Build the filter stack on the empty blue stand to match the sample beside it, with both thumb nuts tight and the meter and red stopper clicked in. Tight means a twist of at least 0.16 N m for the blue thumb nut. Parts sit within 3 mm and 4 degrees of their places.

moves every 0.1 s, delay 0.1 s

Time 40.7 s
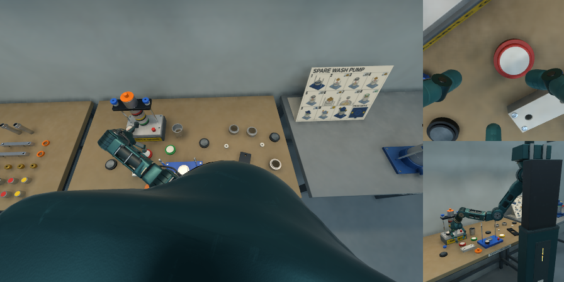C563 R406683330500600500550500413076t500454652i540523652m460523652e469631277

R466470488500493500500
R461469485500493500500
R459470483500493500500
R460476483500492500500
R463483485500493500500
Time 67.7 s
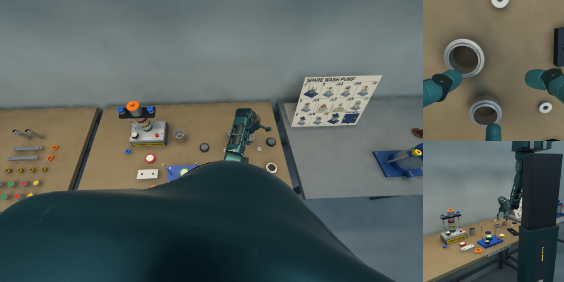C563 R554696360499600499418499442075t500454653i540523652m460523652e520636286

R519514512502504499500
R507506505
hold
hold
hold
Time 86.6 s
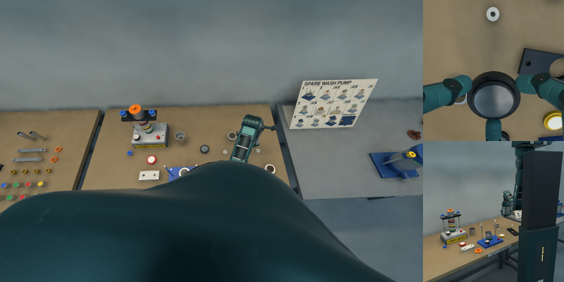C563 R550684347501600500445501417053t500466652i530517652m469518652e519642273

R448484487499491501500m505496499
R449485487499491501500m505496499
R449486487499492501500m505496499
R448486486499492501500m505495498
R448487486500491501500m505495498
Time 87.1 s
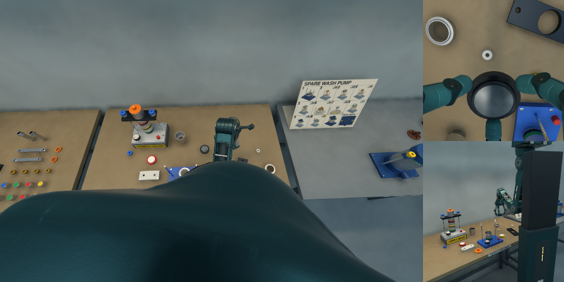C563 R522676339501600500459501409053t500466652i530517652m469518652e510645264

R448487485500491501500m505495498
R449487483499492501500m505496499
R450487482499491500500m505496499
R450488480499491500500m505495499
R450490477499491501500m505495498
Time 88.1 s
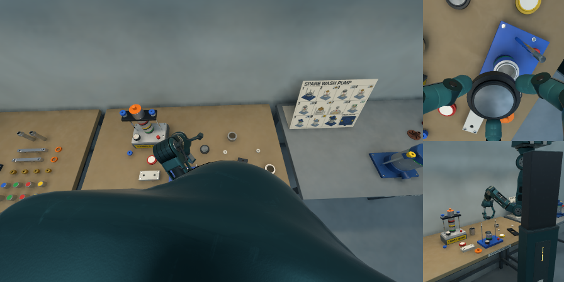C563 R472669315501600501493501400053t500466652i530517652m469518652e504646254

R493539479499493501500m505495499
R499544485500494501500m505495499
R501542493500496501500m505495498
R500537500m505495498
R500524502500499500500m505495498
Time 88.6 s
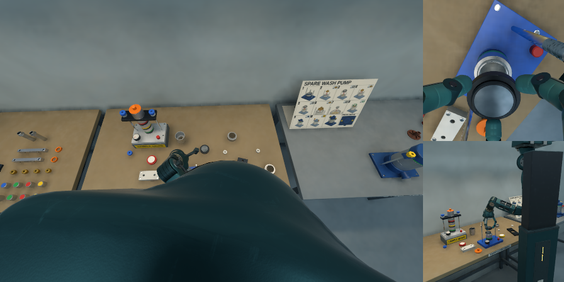C563 R469690307500600500504500400053t500466652i530517652m469518652e513646243

R500510501m505495498
Rm505495498
Rm505495499
Rm505495499
R501501500m505495499
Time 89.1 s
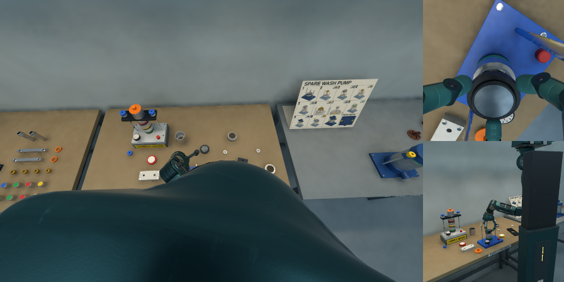C563 R469695307500600500505500400053t500466652i530517652m469518652e514646242

R501505501m505495498
R501508501m505495498
R501510500m505495498
R501510500m505495498
R500509500m505495498
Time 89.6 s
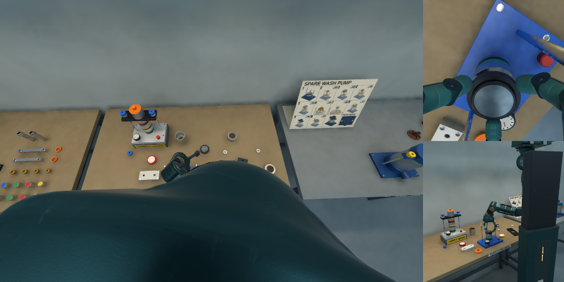C563 R469698307500600500505500400053t500466652i530517652m469518652e515646241

R500506500m505495498
R500504500m505495499
R500502500m505495499
R500501500m505495499
Rm505495498
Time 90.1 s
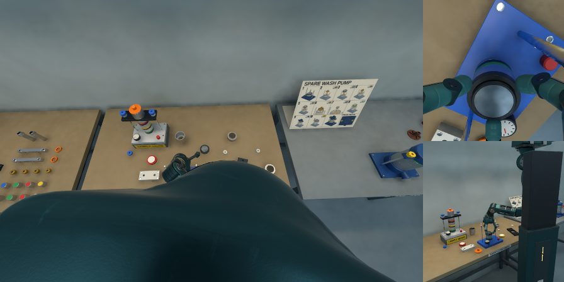C563 R469701308500600500505500400053t500466652i530517652m469518652e515646241

Rm505495498
Rm505495498
Rt500502500i498499500m502498500
Rt500499500i501500500m500500501
R500499500m499501500
Rt500498500i502501500m499501500
R500500500t500498500i502501500m498501500
Rt500497500i503502500m497502500
Rt500491500i508504500m492504500
Rm494504500
Rt500493500
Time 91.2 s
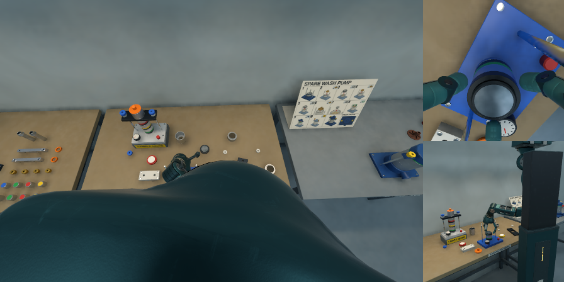C563 R469701308500600500505500400067t500458652i536521652m463521652e515646241

Rt500497500
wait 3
R500499500
R500491500
R501479501
R501466503500501500500
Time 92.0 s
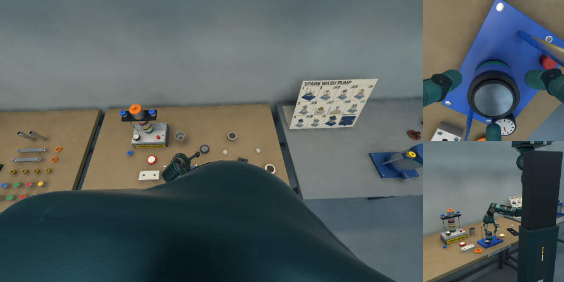C563 R469699307500600500505500400075t500454652i539523652m460523652e515645241

R500457506500502500500
R499454511500503500500
R499456516499504500500
R501464522499505500500
R504476525500507499500
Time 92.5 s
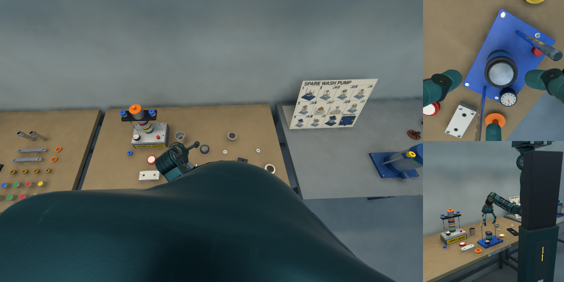C563 R469677312499600500500500400075t500454652i540523652m460523652e508646248

R510489525500508499500
R518501523500510500500
R526514517500511500500
R533523509500513500500
R538530501500514500500
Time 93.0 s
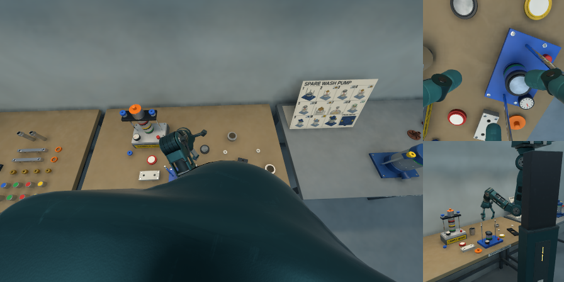C563 R477674324500600500484500401075t500454652i540523652m460523652e504645256

R539535494501515499500
R537538488501515499500
R535540484501515499500
R532541481501515500500
R528541479500514500500
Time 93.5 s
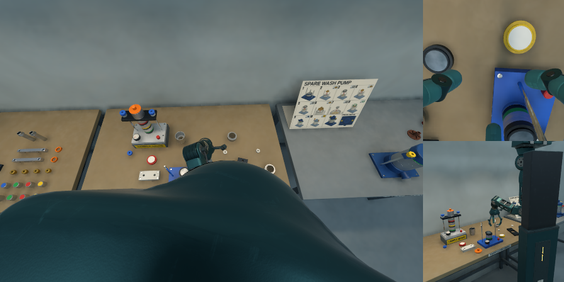C563 R497693321500600500457500410075t500454652i540523652m460523652e510646243

R523537479500512499500
R516529482501509499500
R509518488501506499500
R503507495
hold
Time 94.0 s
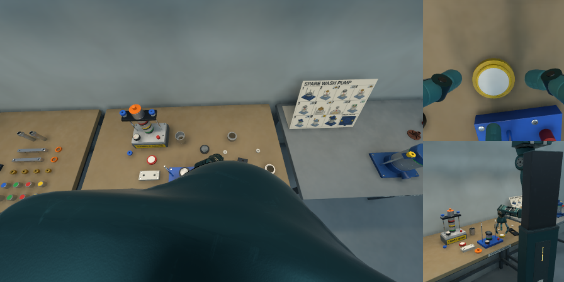C563 R508710311500600501439500420075t500454652i540523652m460523652e512645233

hold
R500501500
R500506500t500503500i496498500m504498500
R500513500t500515498i482490496m518490496
R500518500t500503500i497498500m503498500
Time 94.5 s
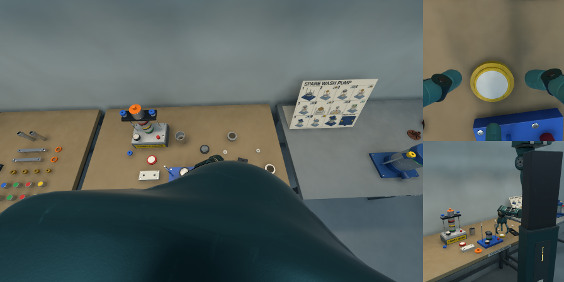C563 R508712311500600500439500421074t500454652i539523652m461523652e512645233

R500519500i502501501m498501501
R500514501
R500508501
R500503500
hold
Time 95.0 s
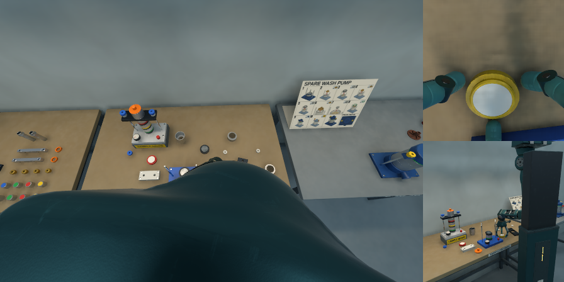C563 R508720311500600500439500421067t500458652i536521653m464521653e511645235

Ri501501500
Rm498501500
Rt500502500i498499500m502499500
Rt500505500i496498500m504498500
hold
Rt500505500i496498500m504498500
Rt500505500i496498500m504498500
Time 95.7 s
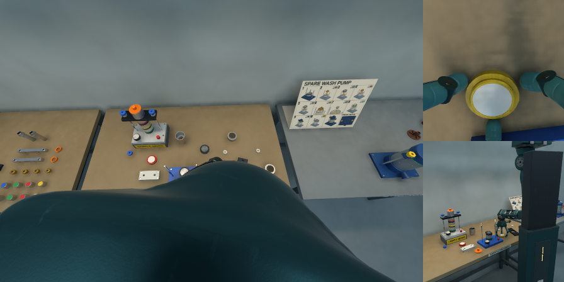C563 R508720311500600500439500421062t500461652i535520652m466520652e511645235

R500502500i496498500m504498500
Rt500505500i496498500m504498500
Rt500502500i496498500m504498500
Rt500501500i499499500m502499500
Rt500504499i494497499m506497499
hold
R501500500t500505498i494496498m507496498
R500496500
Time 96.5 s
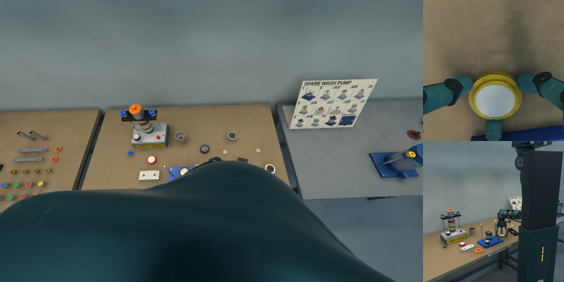C563 R508720312500600500439500420054t500467652i531518652m469518652e511645235

R497485505500499500500t500504499
R492473511500497500500
R485464519500495500500
R479460524499493500500
R473459525499490500500
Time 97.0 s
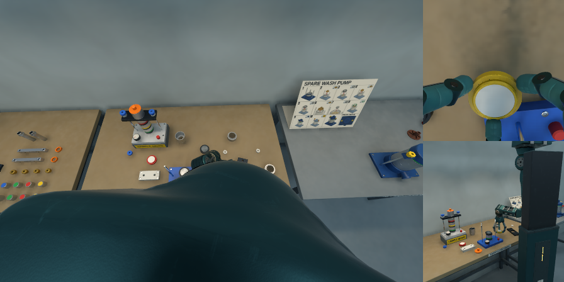C563 R503707318500600501444501417053t500467652i531518652m469518652e511645238

R470459522500488500500
R466460518500486500500
R464461514500485501500
R462461506499484501500
R462463497499484500500
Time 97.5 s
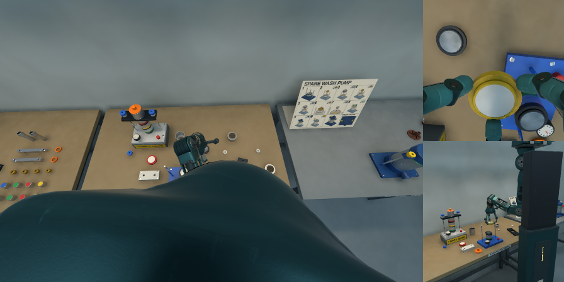C563 R485684327500600501466501406053t500467652i531518652m469518652e507646252

R465472487500485500500
R471482478500487501500
R480496470499491501500
R488508466499494500500
R496523467500496500500
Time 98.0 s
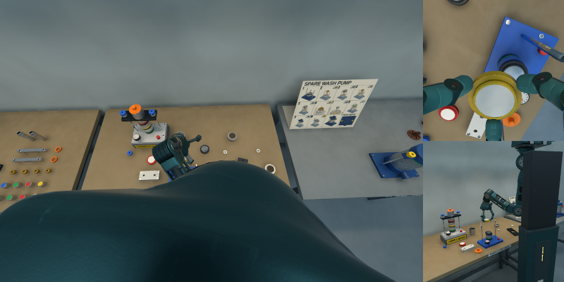C563 R470675316500600500489500401053t500467652i531518652m469518652e505646253

R501534473
R502537485499502501500
R500534497499505501500
R499520501
R499506501
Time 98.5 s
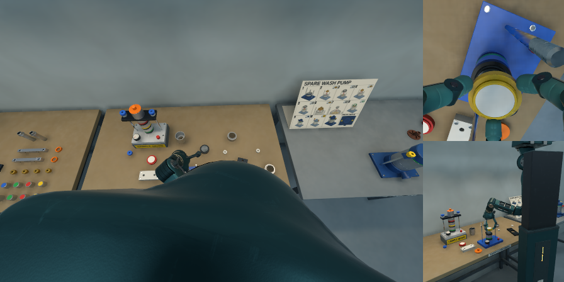C563 R469692307500600500488500401053t500467652i531518652m469518652e513646244

hold
R500500500
hold
R500503501501500500500
R499506501
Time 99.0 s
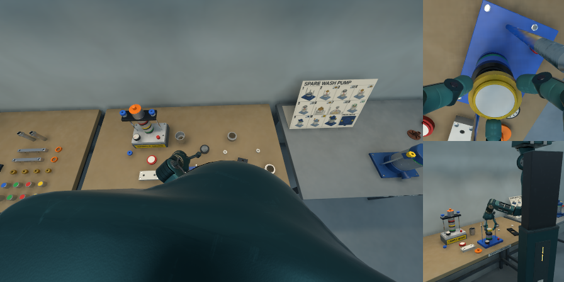C563 R469692307500600500488500401053t500467652i531518652m469518652e513646244

R499509501
R500511501
R500509500501500501500
R501507500
R500505500
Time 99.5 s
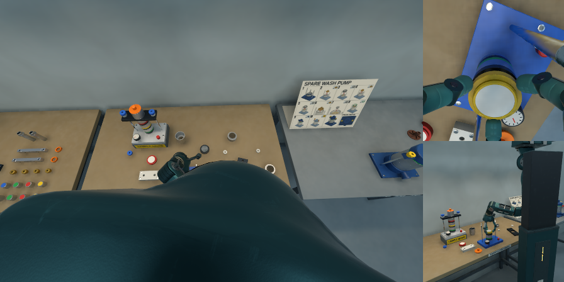C563 R469697308499600501488501401053t500467652i531518652m469518652e514646243

R500504500
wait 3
Rt500502499i497499499m503498499
Rt500501500i499500500m501500500
Rt500499500i501500500m499500500
Rt500498500i501501500m499501500
Rt500497500i502501500m498501500
Rt500497500i503502500m497501500
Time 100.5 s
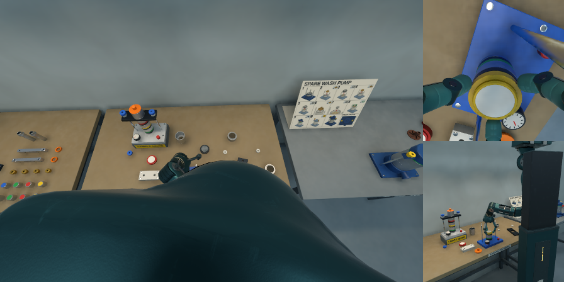C563 R469699308499600501488501401057t500465652i533519652m468519652e514646243

Rt500491500i507504500m493504500
Rt500490500i507504500
Ri505503500m495503500
hold
Rt500499500
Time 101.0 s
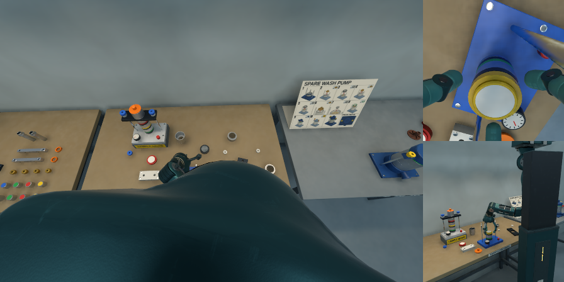C563 R469699308499600501488501401075t500454652i540523652m461523652e514646243

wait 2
R500499500
R501492499
R504481498
R505471499
R503464502499501499500
R501462508499502499500
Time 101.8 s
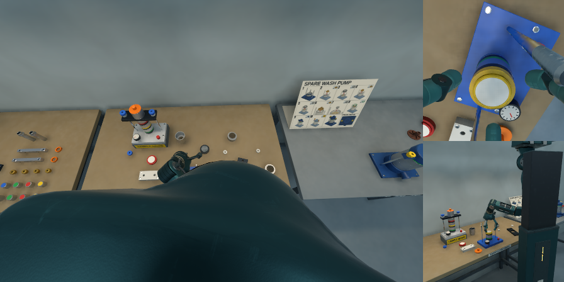C563 R470691307499600501488501401075t500454652i540523652m460523652e514646242

R498463515500503500500
R498470522500504500500
R500478529499504500500
R507487534499505499500
R517497536500506499500
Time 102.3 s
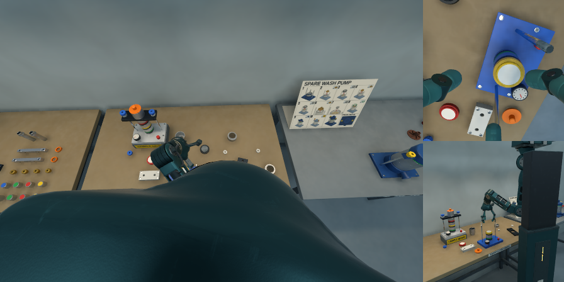C563 R470673317499600501482500402075t500454652i540523652m460523652e505646253

R527506535500505500500
R535513534501505500500
R540517532501505500500
R542519529501505500500
R542521528501505500500
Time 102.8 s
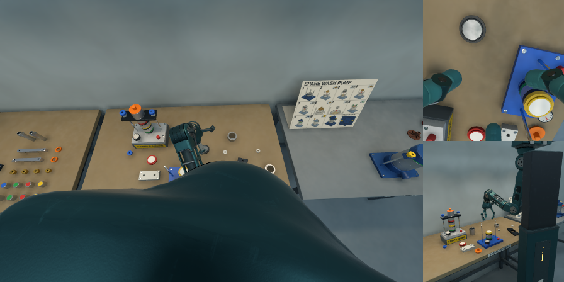C563 R486677336499600500472500404075t500454652i540523652m460523652e503645262

R542523527501505499500
R542524526501505499500
R542524526501505500500
R542525526501505500500
R542526526501505499500
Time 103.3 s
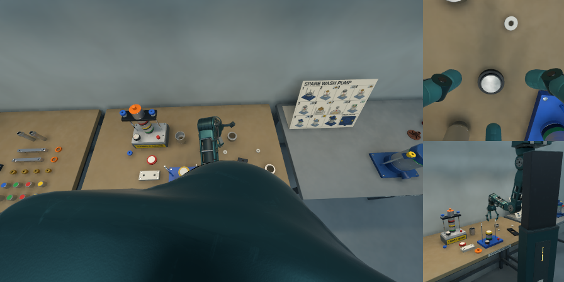C563 R509690351499600500463499407075t500454652i540523652m460523652e507643270

R541526526501504499500
R540526526501504499500
R535524523501503499500
R529520519501503500500
R518513512
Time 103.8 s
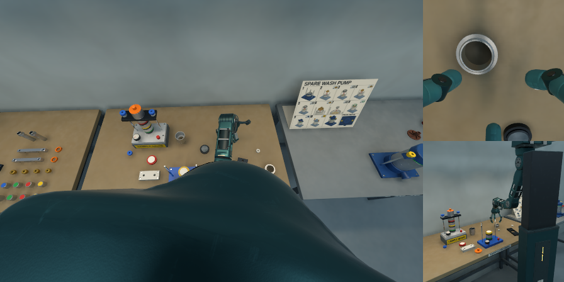C563 R531703365500600499456499410075t500454652i540523652m460523652e514638284

R507506505
R501501501501500499500
hold
hold
hold
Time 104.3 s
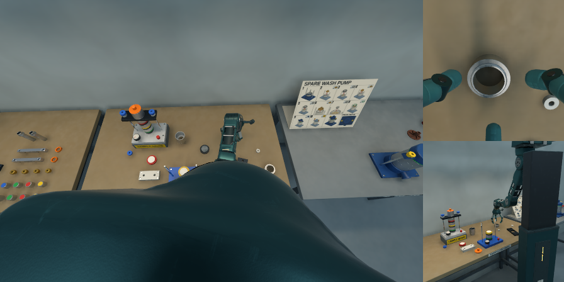C563 R536707368500600500454500411075t500454652i540523652m460523652e516635289

R501508502t500503500i498499500m502499500
R502516504t500505499i494497499m506497499
R503522503t500516496i480488495m520488494
R502524502t500502500i497498500m503498500
R500519501t500497501i504502501m496502501
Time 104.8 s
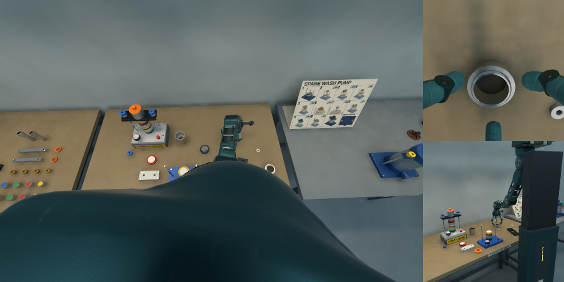C563 R536713369500600500454500411061t500460651i533519651m467519651e517633292

R500511500i510506503m490506503
R500506500
Ri502501501
hold
hold
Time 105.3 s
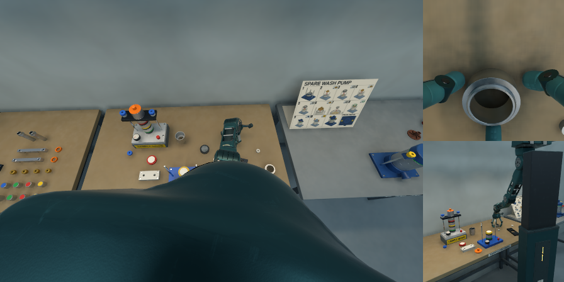C563 R536719369500600500454500411069t500457652i537522653m463521652e517631295

hold
Rt500502500i497498500m502499500
Rt500505500i495497499m504498500
hold
Rt500505500i495497500m504498500
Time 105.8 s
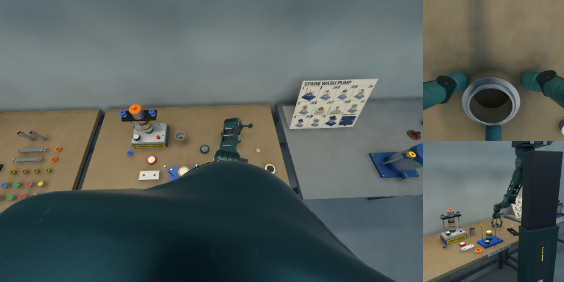C563 R536719369500600500454500411064t500460652i534520652m465520652e517631295

Rt500505500m504498500
Rt500505500i496498500m504498500
Rt500505500i496498500m504498500
Rt500499500i499500500m504498500
Rt500503499i496498499m504498499
Rt500507498i490494497m509495497
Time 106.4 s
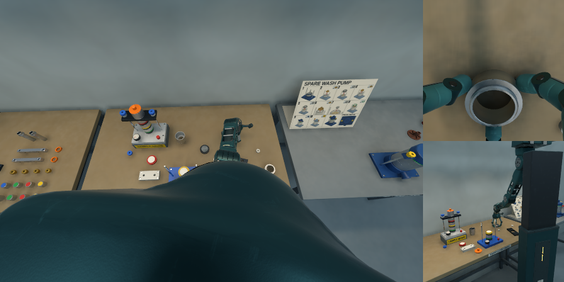C563 R536719369500600500454500411055t500464653i531518653m469518653e517631295

Rt500512496i485491494m513492495
hold
R500499500t500511497i486492495
R500497500
R500494500
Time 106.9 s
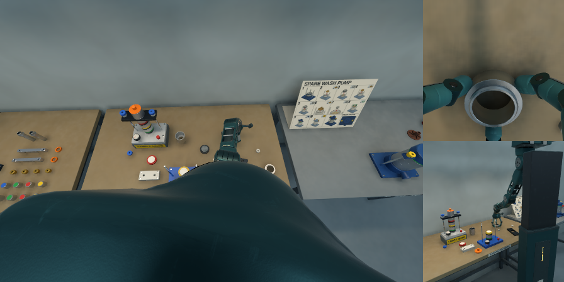C563 R536718369500600500454500411051t500466652i529517652m470517652e517631295

R498485497500499500500
R494475493500498500500
R486469485500497500500
R478466479500496500500
R471466474499496500500
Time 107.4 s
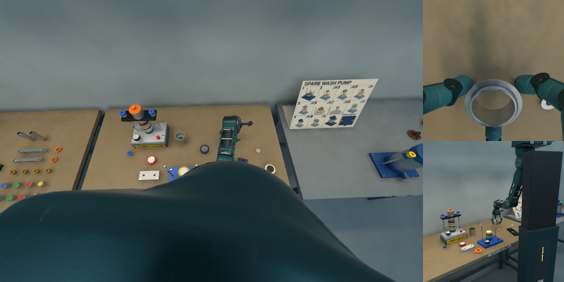C563 R532707364500600501457501410051t500466652i529517652m470517652e515637286

R467467472499495500500
R465469471499494500500
R464470472499494500500
R463470472499494500500
R462471471499494501500
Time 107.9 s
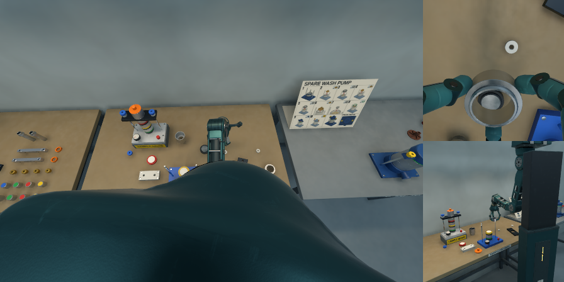C563 R514689349501600501467501406051t500466652i529517652m470517652e509644268

R462473471499493501500
R460475471499493500500
R459477471499493500500
R458479471499493501500
R457482471499493501500
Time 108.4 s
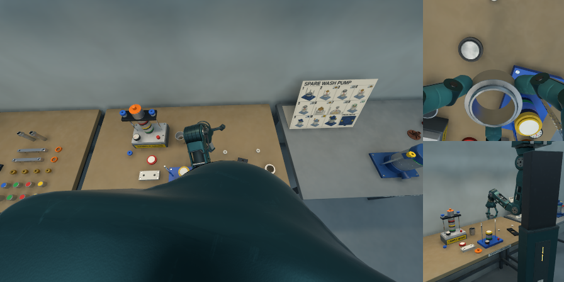C563 R493675333501600501479501402051t500466652i529517652m470517652e506645258

R457486470499492500500
R460492470499492500500
R465499470499493501500
R474509472499493501500
R484518474500493501500
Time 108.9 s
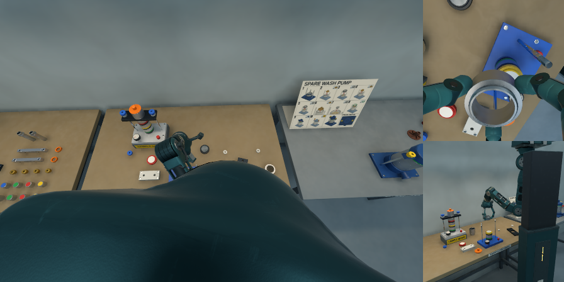C563 R472670316500600501493501400051t500466652i529517652m470517652e505646253

R493526479500494501500
R499532484499494500500
R500532491499495500500i487491496m512492496
R500528496500497501500i487491496m512492496
R500517499i487491496m512492496
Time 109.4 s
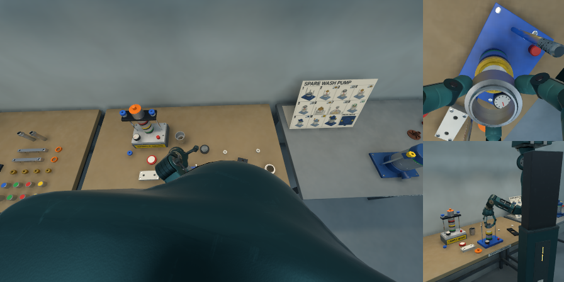C563 R469686308501600500504500400051t500466652i529517652m470517652e512646244

Ri487491496m512492496
Ri487491495m512492496
Ri487491495m512492496
Ri487491495m512492496
Ri487491495m512492496
R500502500i487491495m512492496
R500505499i487491495m512492496
